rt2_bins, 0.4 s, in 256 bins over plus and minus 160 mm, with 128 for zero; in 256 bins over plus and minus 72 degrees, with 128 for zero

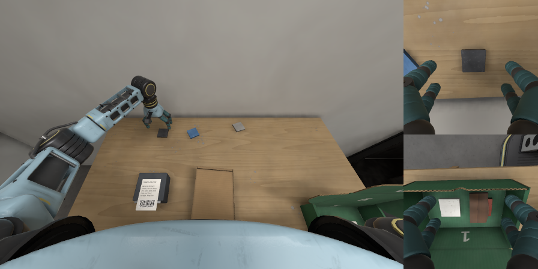R 54 -519 975, 0 0 -100, 2 100 0, 92, tips 19 -54 131, 19 54 131, -19 54 131, -19 -54 131. L 553 216 952, -2 0 -100, 7 100 -1, 92, tips 18 54 131, 19 -54 131, -19 -54 131, -19 54 131. Base. Head 0 56. Camera 123 -2 1494, 56 0 -83, 0 -100 0

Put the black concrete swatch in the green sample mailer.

0 128 128 128 128 128 128 45 128 128 128 128 128 128 128 128 128 128 128 128 129 129 124 128 128 128 44 128 128 128 128 128 128 128 128 128 128 128 128 128 128 128 128 128
